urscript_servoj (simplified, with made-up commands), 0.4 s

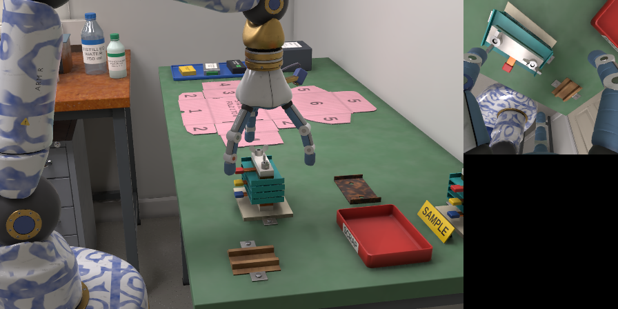R joints -13 6 0 101 0 73 98, 441 90 972, 0 -1 -100, 10 -100 1, 142, tips 0 -84 144, 67 39 147, -67 39 146. Torso joints 392. Base. Camera 253 -830 1362, 13 91 -38, 99 -15 -2
servoj([-0.2306, 0.1088, 0.0087, 1.7597, -0.0070, 1.2786, 1.7124])
rq_move(0)
set_thumb([0.000, -0.084, 0.144])
set_index([0.067, 0.039, 0.147])
set_middle([-0.067, 0.039, 0.146])
set_torso([0.392])
set_base([0.000, 0.000, 0.0000])

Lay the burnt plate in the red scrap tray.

servoj([-0.2109, 0.2541, 0.0526, 1.4751, -0.0059, 1.4167, 1.2946])
rq_move(4)
set_thumb([0.000, -0.078, 0.147])
set_base([0.000, 0.000, 0.0010])
